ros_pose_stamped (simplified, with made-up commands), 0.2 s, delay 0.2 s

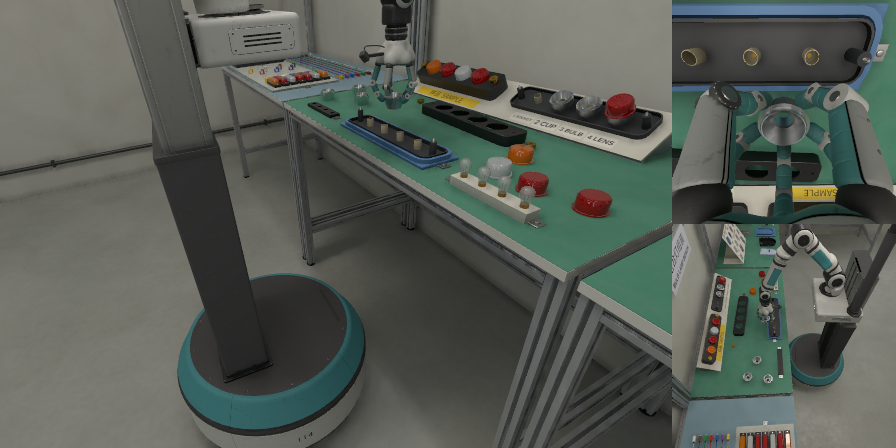R 482 66 894, 0 1 -100, 77 63 0, 50, tips 0 -33 146, 31 -11 146, 19 27 146, -19 26 146, -32 -10 146. Base. Camera -92 -882 1167, 31 79 -53, 92 -40 -6
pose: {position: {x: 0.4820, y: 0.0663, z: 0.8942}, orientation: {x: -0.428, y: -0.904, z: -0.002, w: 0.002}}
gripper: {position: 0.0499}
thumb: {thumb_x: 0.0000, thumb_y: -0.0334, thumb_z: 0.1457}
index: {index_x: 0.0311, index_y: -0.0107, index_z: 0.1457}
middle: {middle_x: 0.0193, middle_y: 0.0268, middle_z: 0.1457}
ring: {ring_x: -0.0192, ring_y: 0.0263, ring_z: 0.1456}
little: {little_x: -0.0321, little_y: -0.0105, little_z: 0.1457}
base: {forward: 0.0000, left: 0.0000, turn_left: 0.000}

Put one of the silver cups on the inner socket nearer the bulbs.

pose: {position: {x: 0.4441, y: -0.0230, z: 0.8924}, orientation: {x: -0.428, y: -0.904, z: 0.001, w: 0.002}}
gripper: {position: 0.0351}
thumb: {thumb_x: 0.0000, thumb_y: -0.0271, thumb_z: 0.1435}
index: {index_x: 0.0213, index_y: -0.0068, index_z: 0.1418}
middle: {middle_x: 0.0135, middle_y: 0.0183, middle_z: 0.1423}
ring: {ring_x: -0.0131, ring_y: 0.0187, ring_z: 0.1425}
little: {little_x: -0.0225, little_y: -0.0072, little_z: 0.1423}
base: {forward: -0.0001, left: 0.0000, turn_left: 0.000}
